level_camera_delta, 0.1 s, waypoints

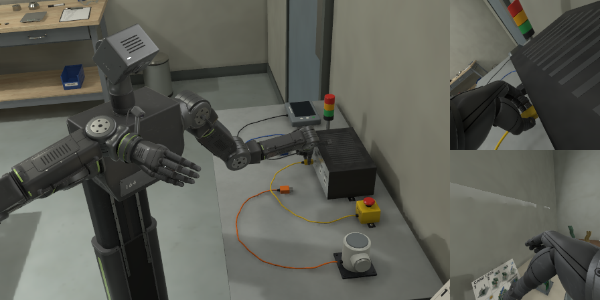R -109 600 879, 84 54 7, 32 -40 -86, 81, tips 13 -10 103, 18 89 104, 3 90 105, -11 90 102, -24 88 86. L 268 1161 1708, 9 99 3, 10 2 -99, 13, tips 12 -25 104, 20 -51 105, 5 -51 105, -8 -36 47, -18 -35 43. Base. Camera 1224, -3 54 84, 100 6 0

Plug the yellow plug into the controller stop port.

R500500500 L504500500500499498487t501486496i499507498m500505498r500500500l501501500 B500500500
